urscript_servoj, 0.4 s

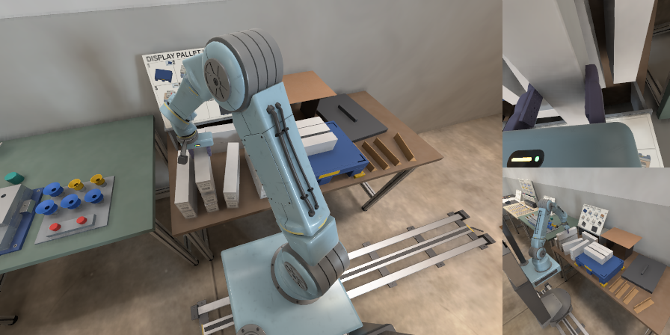R joints -20 32 10 102 -21 53 24, 511 232 235, 0 0 -100, 8 100 0, 49. Torso joints 532. Base. Camera 11 164 771, 57 -17 -80, -29 -96 0
servoj([-0.3515, 0.5656, 0.1700, 1.7880, -0.3681, 0.9278, 0.4115])
rq_move(83)
set_torso([0.532])
set_base([0.000, 0.000, 0.0000])

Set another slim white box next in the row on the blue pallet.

servoj([-0.3064, 0.3976, 0.0393, 2.0227, -0.2385, 0.8314, 0.7214])
rq_move(111)
